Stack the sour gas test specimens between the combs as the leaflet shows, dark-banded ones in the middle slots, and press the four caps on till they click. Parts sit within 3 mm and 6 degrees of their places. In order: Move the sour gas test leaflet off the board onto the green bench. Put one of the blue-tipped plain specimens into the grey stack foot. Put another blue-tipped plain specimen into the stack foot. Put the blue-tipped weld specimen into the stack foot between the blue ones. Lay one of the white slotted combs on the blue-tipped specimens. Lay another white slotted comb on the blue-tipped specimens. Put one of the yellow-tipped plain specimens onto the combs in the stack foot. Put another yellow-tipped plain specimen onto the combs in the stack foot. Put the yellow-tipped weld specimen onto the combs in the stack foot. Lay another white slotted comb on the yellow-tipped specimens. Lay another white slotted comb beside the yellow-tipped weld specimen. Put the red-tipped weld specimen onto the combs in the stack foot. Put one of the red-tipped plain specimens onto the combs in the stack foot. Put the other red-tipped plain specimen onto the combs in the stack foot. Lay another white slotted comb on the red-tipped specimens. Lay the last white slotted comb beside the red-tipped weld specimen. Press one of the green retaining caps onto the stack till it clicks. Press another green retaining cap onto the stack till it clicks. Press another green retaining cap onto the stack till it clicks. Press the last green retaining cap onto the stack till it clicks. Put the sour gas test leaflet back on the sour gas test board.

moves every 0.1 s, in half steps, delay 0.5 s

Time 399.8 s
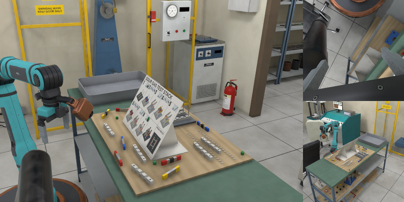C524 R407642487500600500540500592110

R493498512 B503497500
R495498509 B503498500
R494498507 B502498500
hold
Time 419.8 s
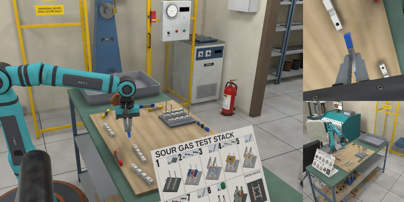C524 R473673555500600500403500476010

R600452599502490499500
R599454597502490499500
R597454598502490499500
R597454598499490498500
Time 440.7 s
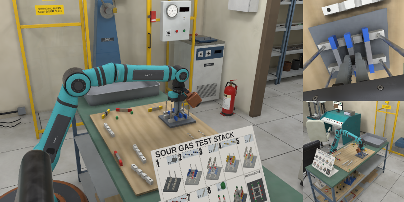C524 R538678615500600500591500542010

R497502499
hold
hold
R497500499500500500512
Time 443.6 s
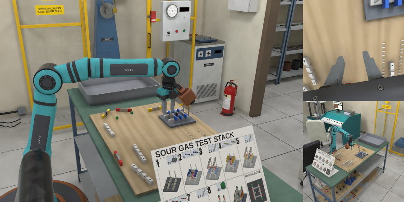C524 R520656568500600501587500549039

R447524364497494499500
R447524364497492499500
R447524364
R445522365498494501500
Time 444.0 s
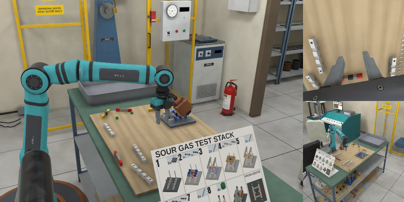C524 R512660547500600501585499552039

R445524365498494501500
R447524364498492501500
R449524374
R456526388500494500500
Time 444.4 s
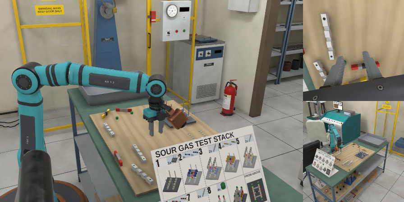C524 R504664525500600501584499555039

R466530414
R478538444
R487536468497498499500
hold
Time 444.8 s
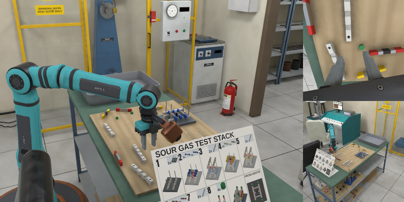C524 R496668504500600501582500558039

hold
hold
hold
hold
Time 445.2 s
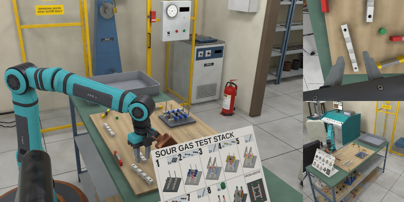C524 R490673489500600501580499560039

hold
hold
R498500501
hold
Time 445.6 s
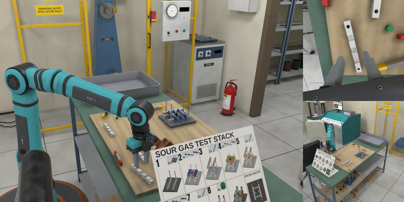C524 R490676487500600500580500560039

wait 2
R501512502
R501526502
R501544502
R498552501
R498550501500500500500
R498540501
R498526501
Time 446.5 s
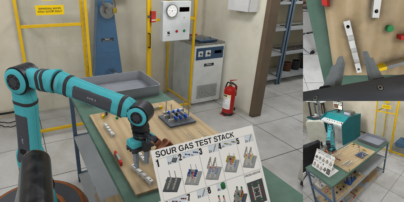C524 R490677487500600500580500560039

hold
hold
hold
R498498501500500500462
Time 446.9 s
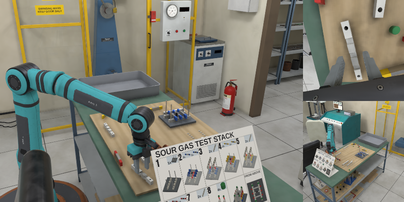C524 R490684487500600500580500560039

hold
hold
hold
R498494501
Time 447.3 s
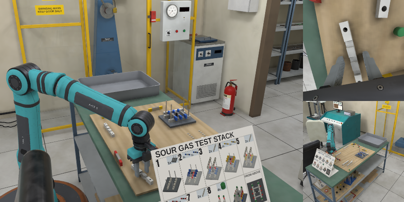C524 R490688487500600500580500560039

R498474501
R500452504500498500500
R507430519500494500500
R515422537500488500500
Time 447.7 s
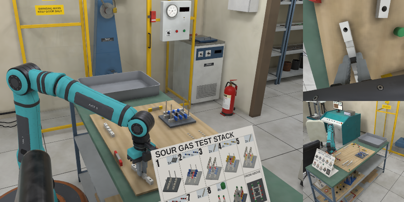C524 R490688487500600500580500560014

R526430565500480500500
R536440591500472500500
R545452614500464500500
R551458626500460500500
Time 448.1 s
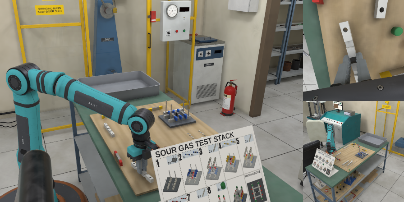C524 R490684488500600500579500561014

R554460634502458499500
R556460637502456499500
R556460637502456499500
R556462637502456499500
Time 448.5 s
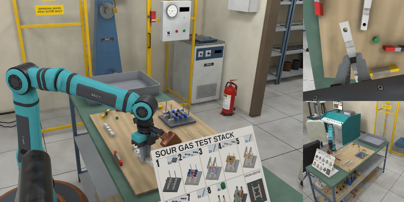C524 R495674498500600500572500569014

R556462637502456499500
R556462637503456501500
R556462637503456501500
R556462637503456501500
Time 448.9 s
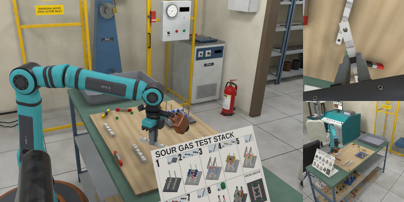C524 R503668518500600499554501584014

R556462637502458499500
R556464637502458499500
R556468637502456499500
R556474637502456499500
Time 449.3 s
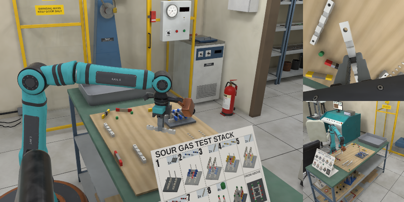C524 R512662540500600499533501594014

R557480639502454499500
R557484639502456499500
R557490639502456499500
R557494639500456500500
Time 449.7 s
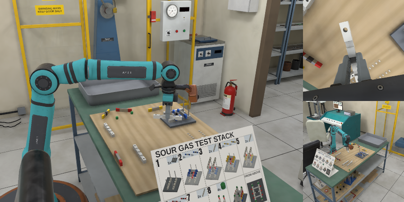C524 R521656561500600499510501599014

R553496632500458500500
R547498619501462502500
R535506588503472501500
R523512558502482499500
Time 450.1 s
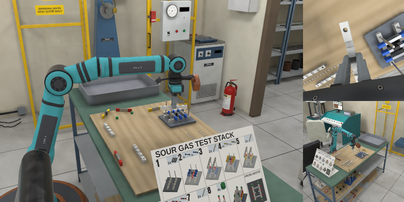C524 R530653583500600500486500599014

R510512531502490499500
hold
hold
hold
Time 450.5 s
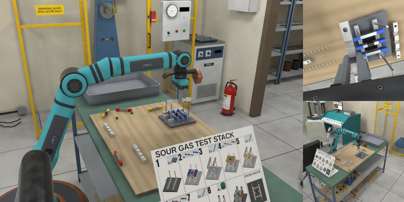C524 R539653603500600499464501593014

R497496499
hold
hold
hold
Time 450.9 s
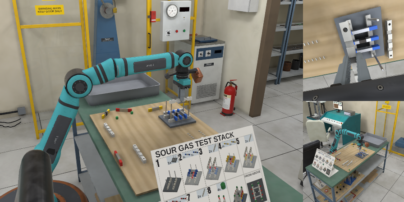C524 R541655609500600500458500591014

R496496497
R496494495
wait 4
R497500499
R498504501
R498510501
